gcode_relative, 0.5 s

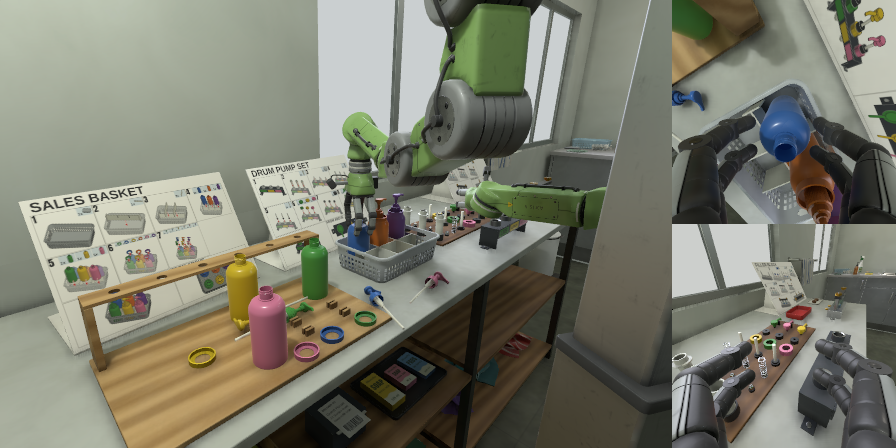R 587 -188 996, 85 -46 -24, -48 -88 -1, 69, tips 18 -42 146, 18 42 146, -18 42 147, -18 -43 147. L 532 211 960, 0 0 -100, 100 0 0, 62, tips 18 39 146, 18 -39 146, -18 -39 146, -18 39 146. Base. Camera -375 493 1276, 92 -22 -31, -23 -97 0

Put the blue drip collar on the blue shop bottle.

T1 G91 G1 X38.2 Y-51.0 Z57.6 A0.0 B0.1 C-7.4 S68.8
T2 G91 G1 X0.6 Y-0.2 Z67.0 A0.0 B0.0 C0.0 S62.3
